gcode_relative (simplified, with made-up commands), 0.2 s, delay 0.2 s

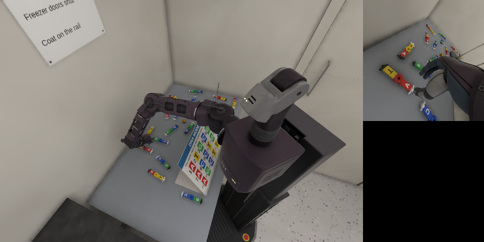R 363 -473 848, 0 1 -100, -75 -66 0, 30, tips 13 18 104, 20 61 105, 5 61 105, -8 34 56, -18 33 50. Base. Camera 354 172 1752, -23 -61 -76, -92 40 -5

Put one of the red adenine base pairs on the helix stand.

G91 G1 X-0.5 Y0.5 Z-3.3 A0.0 B0.0 C0.0 S30.1
